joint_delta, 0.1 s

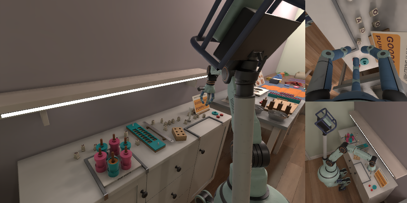R joints 44 18 77 9 75 7, 400 -350 138, 0 0 -100, 60 -80 0, 29, tips 0 -22 147, 20 11 147, -20 12 147. Torso joints 88. Base. Camera -152 686 573, 70 -61 -38, -64 -77 5

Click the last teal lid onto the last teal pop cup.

R540561435504507461500i500500500m500500500 B500500500
